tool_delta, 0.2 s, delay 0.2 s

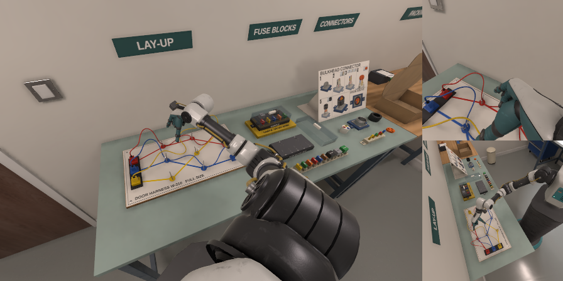R -177 530 572, -40 88 -25, -52 0 85, 70, tips 15 -12 123, 15 101 125, 7 44 74, -10 40 66, -21 39 60. Base. Head -52 45. Camera 680, 0 72 70, 100 0 0

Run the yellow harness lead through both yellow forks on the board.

R495484509477499524474t499519497i500481489m500500500r500500500l500500500 B500500500 E501500
